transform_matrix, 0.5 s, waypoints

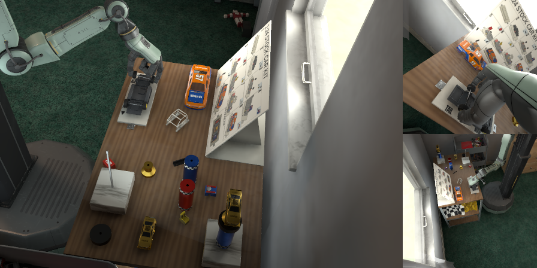R 446 202 838, -14 -19 -97, 99 5 -15, 47, tips 20 12 149, 19 103 150, 8 54 76, -14 52 67. Camera 760 -844 1850, -5 63 -77, 98 18 9
matrix: -0.081 0.987 -0.136 0.446 0.981 0.055 -0.187 0.202 -0.177 -0.148 -0.973 0.838; gripper: 0.047; thumb: 0.020 0.012 0.149; index: 0.019 0.103 0.150; middle: 0.008 0.054 0.076; ring: -0.014 0.052 0.067

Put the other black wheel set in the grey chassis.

matrix: -0.056 0.998 -0.001 0.442 0.983 0.055 -0.173 0.201 -0.173 -0.010 -0.985 0.828; gripper: 0.033; thumb: 0.021 0.024 0.148; index: 0.021 0.090 0.150
